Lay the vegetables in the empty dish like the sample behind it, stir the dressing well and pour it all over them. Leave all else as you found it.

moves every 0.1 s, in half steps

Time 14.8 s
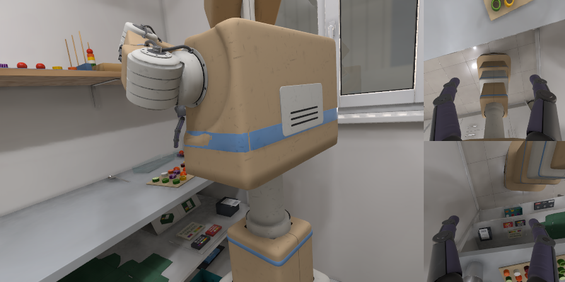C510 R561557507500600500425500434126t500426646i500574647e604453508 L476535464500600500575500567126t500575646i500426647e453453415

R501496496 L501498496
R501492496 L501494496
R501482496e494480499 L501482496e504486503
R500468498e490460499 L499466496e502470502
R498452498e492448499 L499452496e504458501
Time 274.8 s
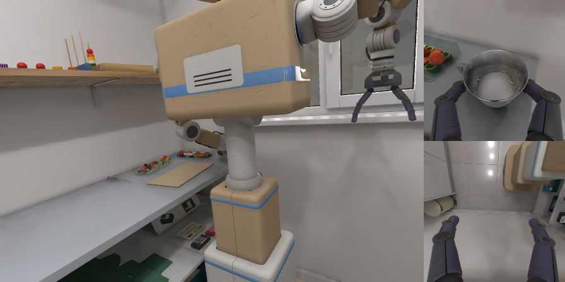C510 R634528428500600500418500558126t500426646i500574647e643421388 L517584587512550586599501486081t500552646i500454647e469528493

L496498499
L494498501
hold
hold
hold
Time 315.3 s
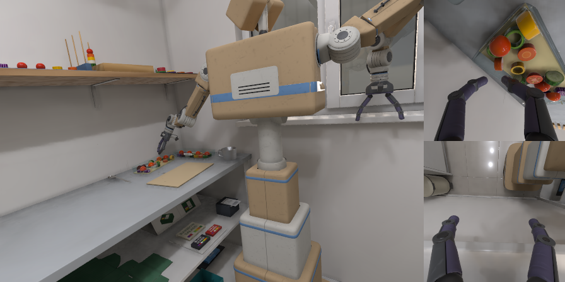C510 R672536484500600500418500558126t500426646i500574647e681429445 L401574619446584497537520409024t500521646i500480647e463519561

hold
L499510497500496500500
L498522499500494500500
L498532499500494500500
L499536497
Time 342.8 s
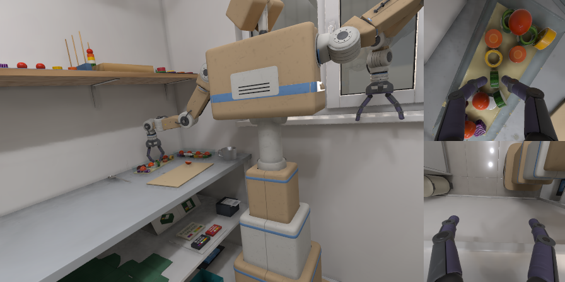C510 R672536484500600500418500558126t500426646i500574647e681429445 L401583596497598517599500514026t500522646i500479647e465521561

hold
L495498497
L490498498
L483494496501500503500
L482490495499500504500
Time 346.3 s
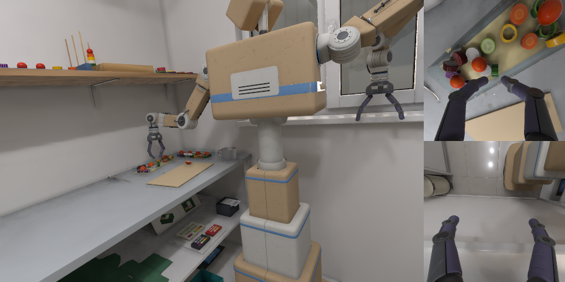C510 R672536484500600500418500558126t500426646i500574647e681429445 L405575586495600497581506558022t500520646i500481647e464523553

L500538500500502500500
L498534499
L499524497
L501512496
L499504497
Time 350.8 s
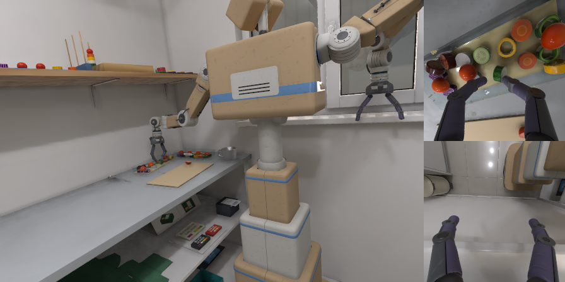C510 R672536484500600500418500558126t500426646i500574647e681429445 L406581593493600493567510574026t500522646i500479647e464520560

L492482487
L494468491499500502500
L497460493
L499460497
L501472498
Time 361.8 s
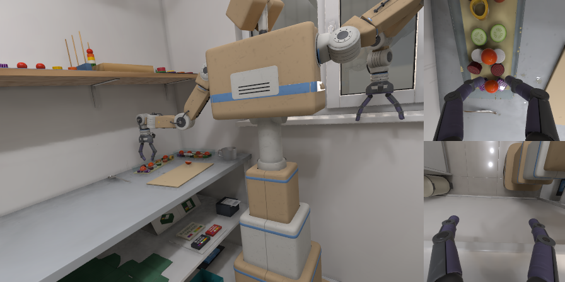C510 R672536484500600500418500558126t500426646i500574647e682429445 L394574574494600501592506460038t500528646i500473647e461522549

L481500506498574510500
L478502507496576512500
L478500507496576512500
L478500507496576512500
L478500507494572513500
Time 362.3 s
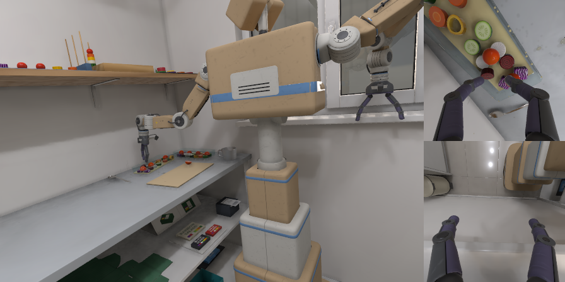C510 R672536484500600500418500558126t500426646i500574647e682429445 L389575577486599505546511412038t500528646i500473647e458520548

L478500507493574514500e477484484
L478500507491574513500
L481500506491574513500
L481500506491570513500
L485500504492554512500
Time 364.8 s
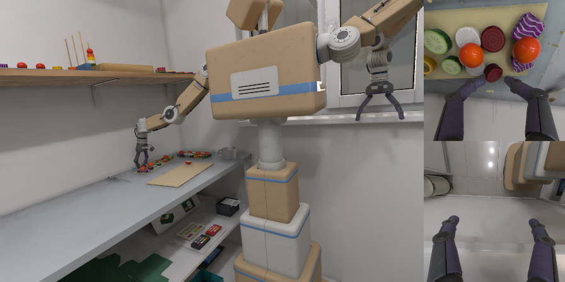C510 R672536484500600500418500558126t500426646i500574647e682429445 L381585580477597510462500407031t500525645i500477646e449513542

L498502492t500499500i500501500
L498500492t500497500i500505499
L500500493t500500501i500500501
L499500494i500497501
hold
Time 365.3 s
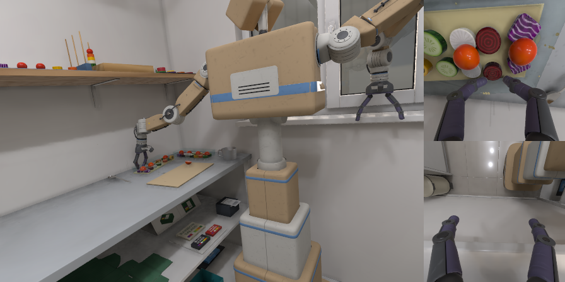C510 R672536484500600500418500558126t500426646i500574647e682429445 L380586579477597510462500407029t500524646i500479646e449512542

Li500497501
Li500499500
hold
hold
hold
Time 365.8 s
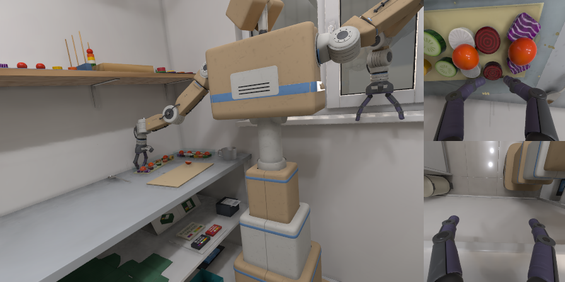C510 R672536484500600500418500558126t500426646i500574647e682429445 L380586579477597510462500407031t500524646i500476647e449512542

L501498498t500495500i500505500
L503500499
L506500499t500495500i500505500
Lt500498499i500503499
L505500496t500497499i500505499
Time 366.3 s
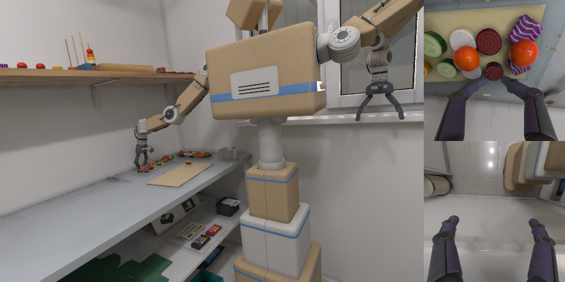C510 R672536484500600500418500558126t500426646i500574647e682429445 L381586579477597510462500407022t500520646i500481647e449513542

Lt500496499
L502498497i500504499
Li500503499
Li500501500
Lt500499500i500502500
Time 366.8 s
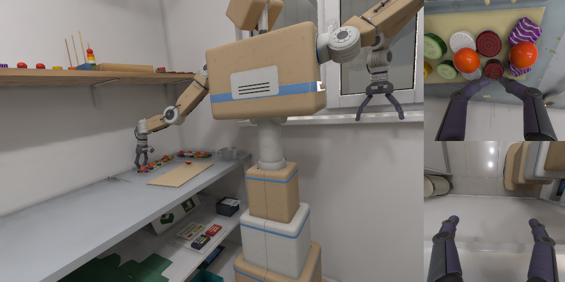C510 R672536484500600500418500558126t500426646i500574647e682429445 L381586579477597510462500407013t500516645i500486645e449513541

Li500502500
hold
L501494498
L501478498t500501500i500498500
L505460503502500501500t500503501i500496501
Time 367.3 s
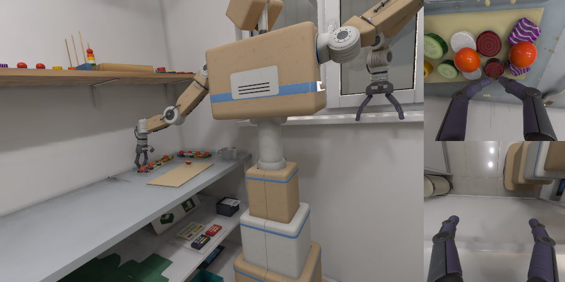C510 R672536484500600500418500558126t500426646i500574647e682429445 L381585579477597510462500407011t500515645i500487645e450514541

L519454528507502497500t500504501i500494501
L537458555511504495500
L550474579516504494500
L558490589519504494500
L560498593520506492500
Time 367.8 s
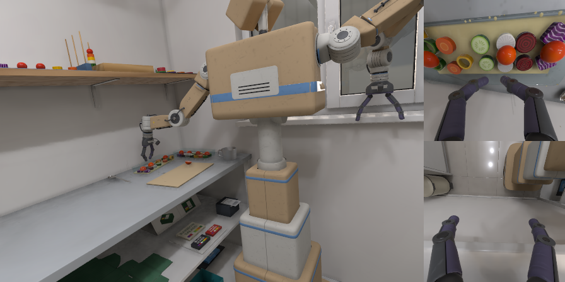C510 R672536484500600500418500558126t500426646i500574647e682429445 L391577594480596520460511409021t500519646i500482646e455518547

L558498589518506491500
L544498567515506493500
L530498545511504495500
L514498522507502497500
L505496506504500498500
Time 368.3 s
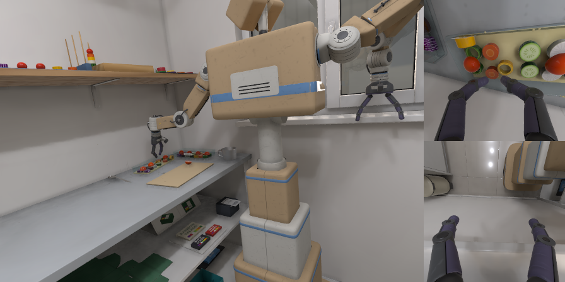C510 R672536484500600500418500558126t500426646i500574647e682429445 L401578610486594531458523412021t500519646i500481646e459520553

L503496499
hold
hold
hold
L501508496506502499500
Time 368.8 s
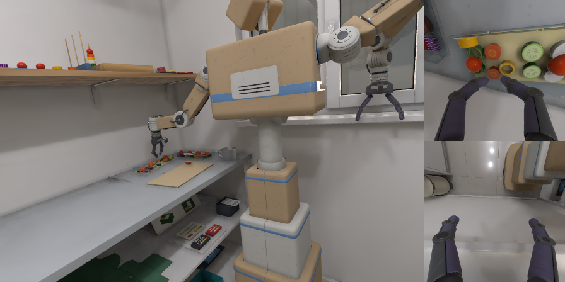C510 R672536484500600500418500558126t500426646i500574647e682429445 L401577611486594532458524412021t500519646i500481646e460520554

L501518496509502497500
L501528496
L499528497504502498500
L497520493
L494508491
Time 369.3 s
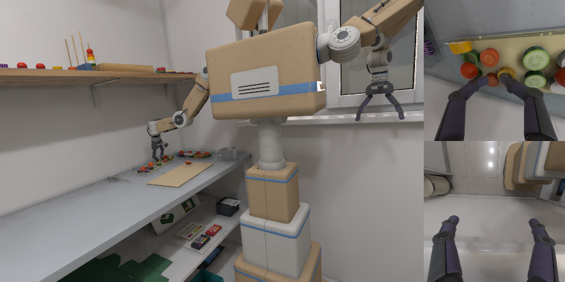C510 R672536484500600500418500558126t500426646i500574647e682429445 L401584610489592537457529414021t500519646i500481646e458519552

L492502490
L492498490
L496490492
L498484496
L499476497e508506506
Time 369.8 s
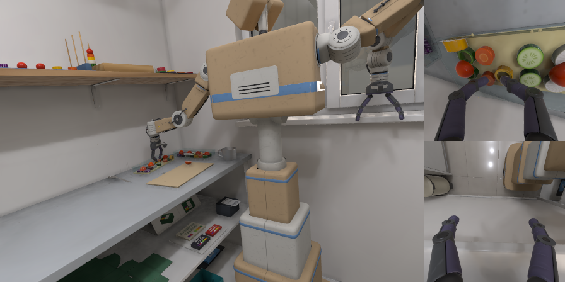C510 R672536484500600500418500558126t500426646i500574647e682429445 L400583609489592537457529414021t500519646i500481646e458519551

L499472497
L501480498
L499488497
hold
L499496497
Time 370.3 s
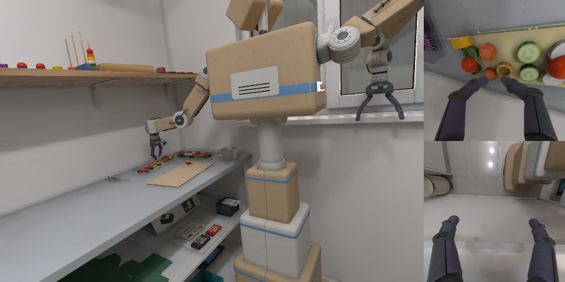C510 R672536484500600500418500558126t500426646i500574647e681429445 L400580609489592537457529414021t500519646i500481646e459520552

hold
hold
L499498502496498502500t500506500i500494500
L497498508492496504500
L492498519483496507500
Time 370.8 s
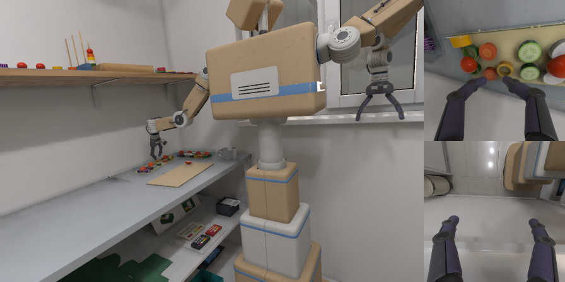C510 R672536484500600500418500558126t500426646i500574647e681429445 L399580610487593534458526413029t500523646i500478646e458519553

L489498526477494508500
L490498529476492510500
L491500528475492512500
L492498519480494508500
L492496512487496505500
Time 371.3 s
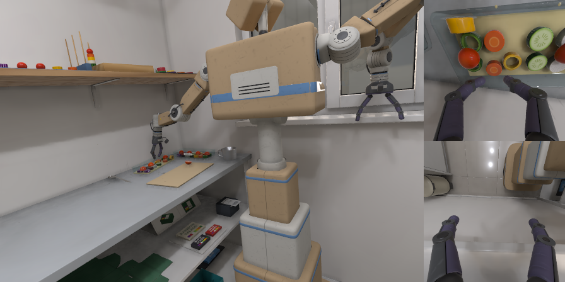C510 R672536484500600500418500558126t500426646i500574647e681429445 L396581616478597513462503408033t500525646i500476646e454511562

L497496505495498504500
hold
hold
L499496497500500500500
hold
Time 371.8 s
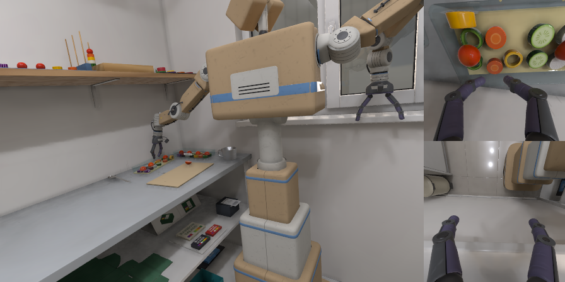C510 R672536484500600500418500558126t500426646i500574647e681429445 L396581617476597510463500407033t500525646i500476646e454509564

hold
L501508498
L501518496
L501522496
L501520496
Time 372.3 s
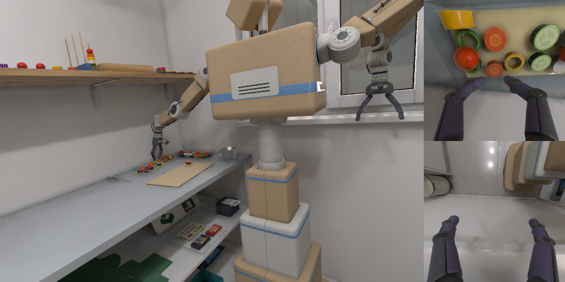C510 R672536484500600500418500558126t500426646i500574647e681429445 L396584617476597510462500407033t500525646i500476646e454508565

L499512497
hold
L501498498
hold
hold
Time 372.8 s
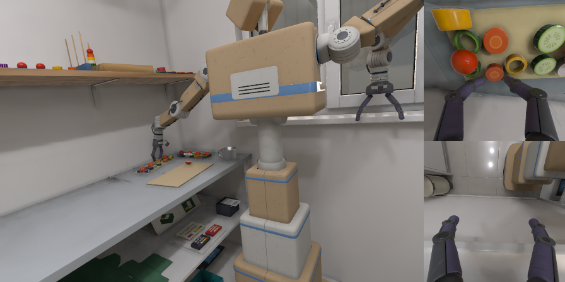C510 R672536484500600500418500558126t500426646i500574647e681429445 L396586617476597510463500407033t500525646i500476646e454507566

hold
L501496496t500495500i500504500
L502496494
L503496492t500495500i500504500
L505496493t500496500i500504500
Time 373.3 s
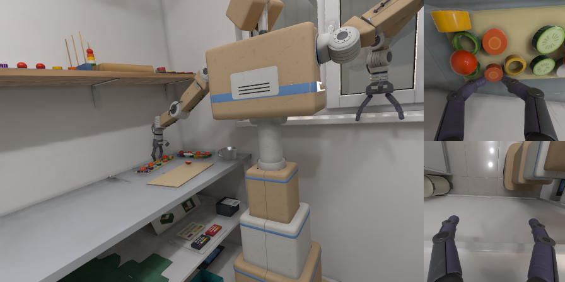C510 R672536484500600500418500558126t500426646i500574647e681429445 L396586616476597510463500407024t500520646i500479646e454508565

L503496495i500504500
L503496495t500497499i500504499
L501496496t500499500i500502500
Lt500497499i500504499
Lt500501500i500499500
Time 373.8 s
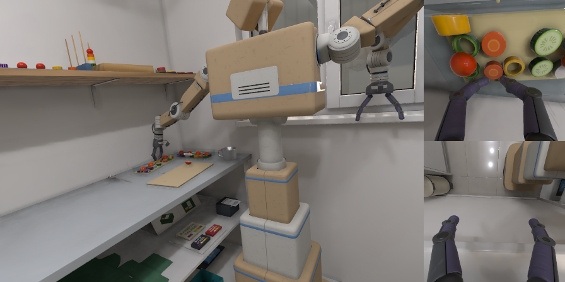C510 R672536484500600500418500558126t500426646i500574647e681429445 L396586616476597510462500407016t500516646i500484646e454509564

Li500500501
Lt500501501
hold
L501494498t500507500i500494500
L501480498t500513500i500488500
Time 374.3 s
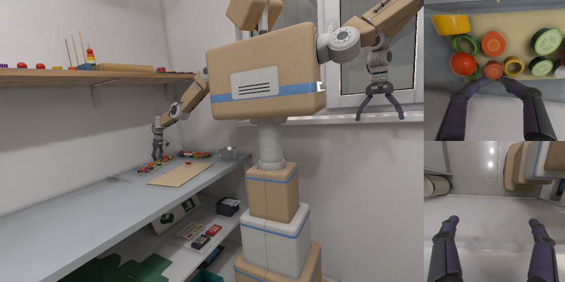C510 R672536484500600500418500558126t500426646i500574647e681429445 L396586616476597510463500407020t500519646i500482647e454509564

L507464497501500498500t500511500
L528452495504502488500
L553450490506502477500
L575464486510502468500
L588486485512504462500
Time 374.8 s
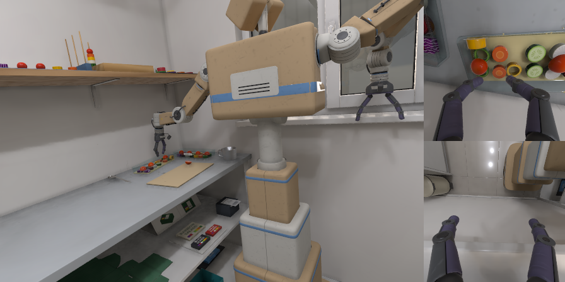C510 R672536484500600500418500558126t500426646i500574647e681429445 L406576615489598514462509408041t500530646i500472647e459515561

L577498487509504465500
L555500492505502475500
L528498495503502485500
hold
L504496498
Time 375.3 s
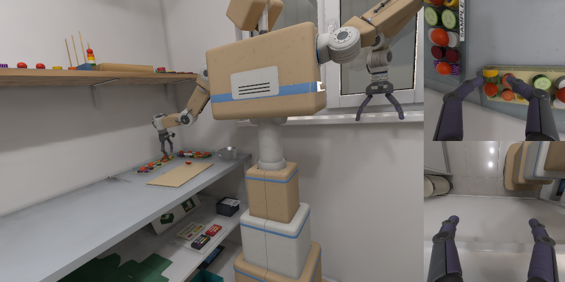C510 R672536484500600500418500558126t500426646i500574647e681429445 L418577613508598520463521409042t500530646i500471647e464518565

hold
hold
hold
L498504499
L500510500
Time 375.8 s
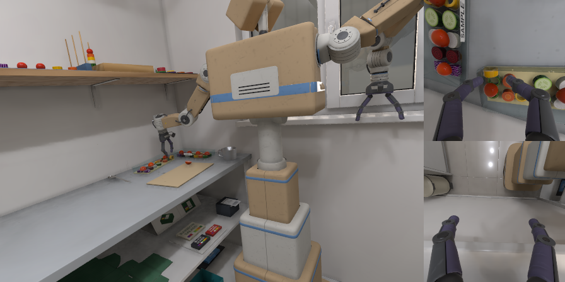C510 R672536484500600500418500558126t500426646i500574647e681429445 L419577614508598519463521409042t500530646i500471647e464518565

L500514500499500502500
L501512498
L501512498
L503512499
L500506500497500501500
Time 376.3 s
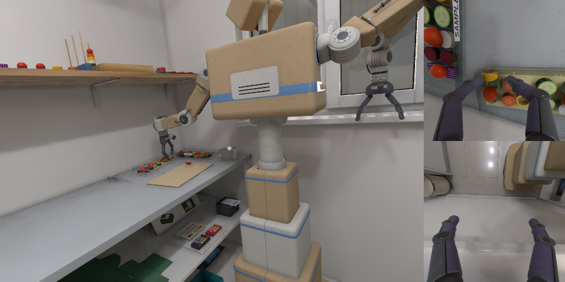C510 R672536484500600500418500558126t500426646i500574647e681429445 L419581614508598519463520409042t500530646i500471647e463518563

hold
L501496498500500500500
hold
hold
hold
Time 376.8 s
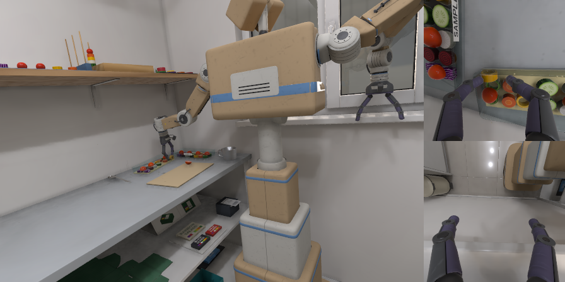C510 R672536484500600500418500558126t500426646i500574647e681429445 L419582614508598518463519409042t500530646i500471647e463518563

L498498496
L499498494
L497496493
L498496492
hold
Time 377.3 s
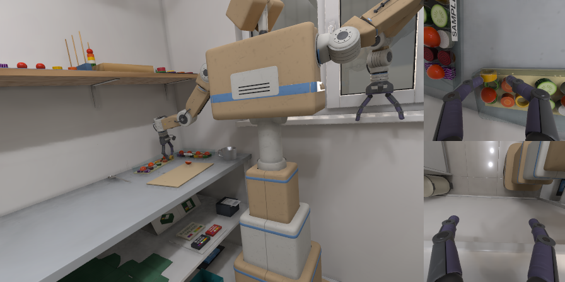C510 R672536484500600500418500558126t500426646i500574647e681429445 L418582613508598518463519409042t500530646i500471647e463518563

L499496494
L499496494
L498496492
L498498492
hold
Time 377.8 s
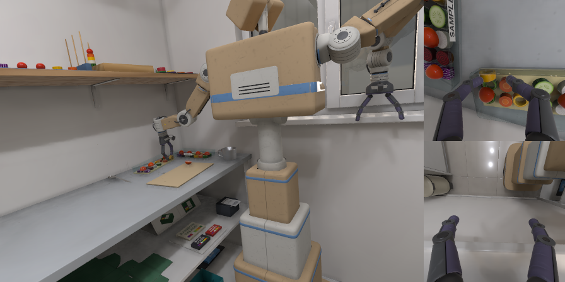C510 R672536484500600500418500558126t500426646i500574647e681429445 L418582612508598518463519409042t500530646i500471647e463518562

L499498494
L499496494
L499496494
hold
L501498496
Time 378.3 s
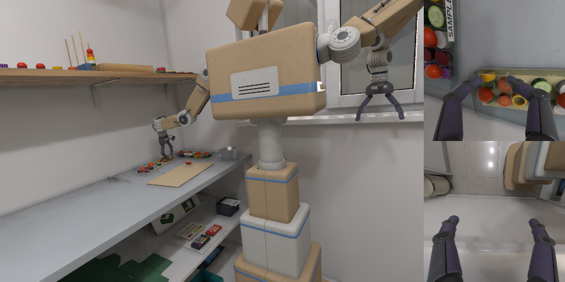C510 R672536484500600500418500558126t500426646i500574647e681429445 L418582612508598518463519409042t500530646i500471647e463518562

hold
Li500500499
hold
hold
hold
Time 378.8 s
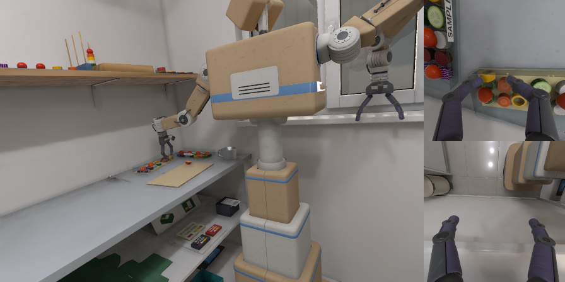C510 R672536484500600500418500558126t500426646i500574647e681429445 L418582612508598518463519409042t500530646i500471646e463519562

Li500500501
hold
hold
L502494501
L502492504
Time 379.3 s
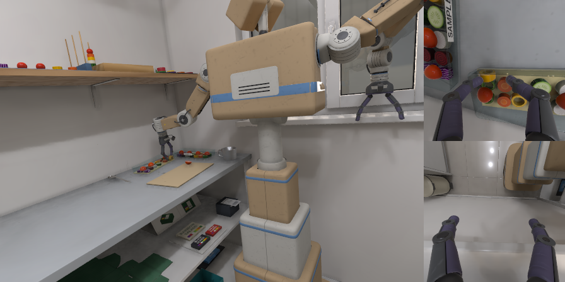C510 R672536484500600500418500558126t500426646i500574647e681429445 L418582612508598518463519409042t500530646i500471647e463519562

L503492507
L504496508
L505498506
L502498504
L502498501
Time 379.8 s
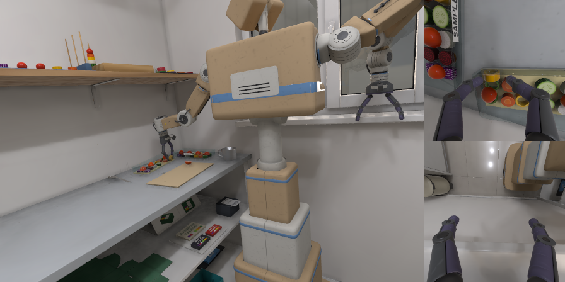C510 R672536484500600500418500558126t500426646i500574647e681429445 L419581614508598518463519409042t500530646i500471647e463518563

hold
L501496498
hold
hold
L499500497503500499500
